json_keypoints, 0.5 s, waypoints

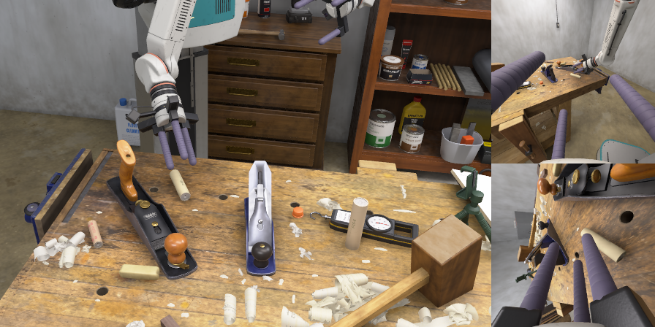R 583 -383 77, 80 -22 -56, -51 -75 -42, 44. L 486 100 295, 24 -97 -8, -93 -26 25, 116. Camera 1424 -881 722, -65 52 -56, 61 79 4
{"right": {"points": [486.9, -356.4, 144.4, 598.8, -359.1, 90.6, 566.4, -407.3, 63.7]}, "left": {"points": [456.7, 216.4, 304.6, 422.6, 83.0, 311.5, 549.5, 118.0, 277.6]}}

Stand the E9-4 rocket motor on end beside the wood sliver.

{"right": {"points": [485.7, -351.5, 132.4, 595.8, -354.7, 75.1, 562.3, -402.6, 49.0]}, "left": {"points": [456.0, 216.1, 304.9, 421.8, 82.7, 311.6, 548.8, 117.7, 278.0]}}
